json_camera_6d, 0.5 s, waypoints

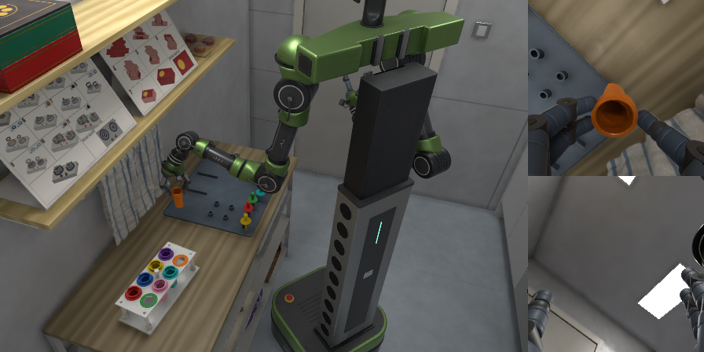R 369 -423 1748, -8 -87 -49, 49 39 -78, 126, tips 0 -75 146, 12 74 147, -12 74 147. L -354 59 1753, -1 77 63, -93 23 -29, 39, tips 0 29 146, 12 -28 147, -12 -28 147. Base. Camera 2122, 1 -78 -63
{"right": {"position": [0.369, -0.423, 1.748], "rotation": [-0.867, 0.304, -0.395, 0.492, 0.389, -0.779], "gripper": 0.126, "thumb": [0.000, -0.075, 0.146], "index": [0.012, 0.074, 0.147], "middle": [-0.012, 0.074, 0.147]}, "left": {"position": [-0.354, 0.059, 1.753], "rotation": [0.374, 0.588, -0.717, -0.927, 0.233, -0.293], "gripper": 0.039, "thumb": [0.000, 0.029, 0.146], "index": [0.012, -0.028, 0.147], "middle": [-0.012, -0.028, 0.147]}, "base": [0.000, 0.000, 0.000]}

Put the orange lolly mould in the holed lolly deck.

{"right": {"position": [0.369, -0.423, 1.748], "rotation": [-0.867, 0.304, -0.395, 0.492, 0.389, -0.779], "gripper": 0.126, "thumb": [0.000, -0.075, 0.146], "index": [0.012, 0.074, 0.147], "middle": [-0.012, 0.074, 0.147]}, "left": {"position": [-0.332, 0.134, 1.642], "rotation": [0.854, 0.335, -0.398, -0.520, 0.531, -0.669], "gripper": 0.025, "thumb": [0.000, 0.024, 0.145], "index": [0.012, -0.024, 0.146], "middle": [-0.012, -0.024, 0.146]}, "base": [0.000, 0.000, 0.000]}
